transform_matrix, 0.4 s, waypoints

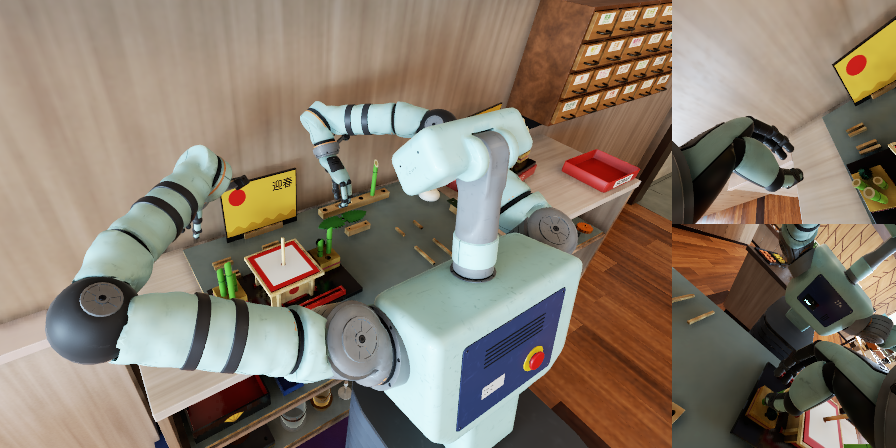R 521 -46 990, -2 -4 -100, -100 10 1, 22, tips 12 22 105, 20 57 106, 5 57 105. L 498 331 1054, 0 0 -100, -94 -34 0, 22, tips 13 -22 105, 20 -57 105, 5 -57 105. Base. Camera -179 444 1584, 65 -45 -62, -53 -84 5
right matrix: -0.096 -0.995 -0.015 0.521 -0.995 0.097 -0.035 -0.046 0.037 0.012 -0.999 0.990; gripper: 0.022; thumb: 0.012 0.022 0.105; index: 0.020 0.057 0.106; middle: 0.005 0.057 0.105
left matrix: 0.343 -0.939 0.001 0.498 -0.939 -0.343 0.002 0.331 -0.002 -0.001 -1.000 1.054; gripper: 0.022; thumb: 0.013 -0.022 0.105; index: 0.020 -0.057 0.105; middle: 0.005 -0.057 0.105
base: 0.000 0.000 0.000

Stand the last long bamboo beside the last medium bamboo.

right matrix: -0.660 -0.751 -0.023 0.557 -0.751 0.660 -0.017 -0.102 0.028 0.006 -1.000 0.996; thumb: 0.013 0.021 0.105
left matrix: 0.343 -0.939 0.001 0.498 -0.939 -0.343 0.004 0.331 -0.003 -0.002 -1.000 1.054
